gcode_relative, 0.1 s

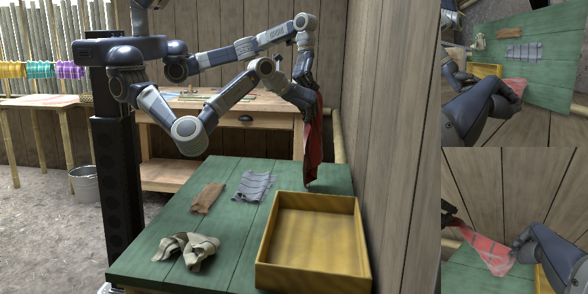R 635 -45 295, 12 53 -84, 99 -12 6, 0, tips 14 43 124, 22 50 125, 5 50 126, -13 47 122, -28 49 109. L 638 137 349, 50 24 -83, 54 67 52, 0, tips 16 -38 125, 22 -51 126, 4 -50 126, -12 -47 121, -28 -49 109. Base. Camera 684 -1299 580, -26 92 -30, 96 26 -2

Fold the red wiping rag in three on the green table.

T1 G91 G1 X0.9 Y-0.9 Z3.5 A-2.5 B0.2 C1.2 S0.0
T2 G91 G1 X1.6 Y1.8 Z-1.8 A-1.0 B-0.4 C-0.3 S0.0
